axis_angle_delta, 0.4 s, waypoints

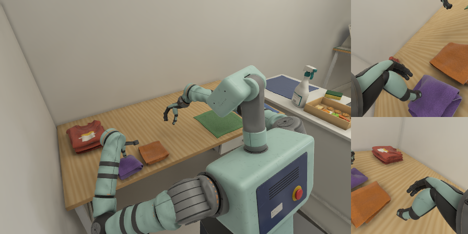R 605 -1 923, -14 40 -91, 98 19 -7, 46, tips 13 10 104, 18 68 105, 3 69 105. L 572 273 880, 7 -12 -99, -98 19 -10, 40, tips 13 -13 105, 18 -65 105, 3 -66 105. Base. Camera -162 439 1523, 71 -44 -55, -55 -83 -4

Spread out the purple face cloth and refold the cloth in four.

right position: -1.6 -2.4 3.9; rotation: 0.96 -0.18 0.23 11.3; gripper: 4.6; thumb: 0.0 0.0 0.0; index: 0.0 0.0 0.0; middle: 0.0 0.0 0.0
left position: -4.5 3.1 -1.9; rotation: 0.23 -0.94 0.24 13.9; gripper: 4.0; thumb: 0.0 0.0 0.0; index: 0.0 0.0 0.0; middle: 0.1 0.0 0.0
